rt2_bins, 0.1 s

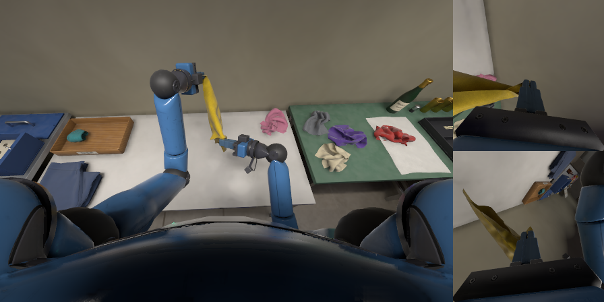R 449 16 324, 42 85 -31, -69 52 50, 2. L 648 104 495, 85 -29 -44, 47 3 88, 2. Base. Head 0 60. Camera 97 0 861, 50 0 -87, 0 -100 0

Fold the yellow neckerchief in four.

0 128 128 128 128 128 128 246 128 128 128 128 128 128 254 128 128 128 128 128
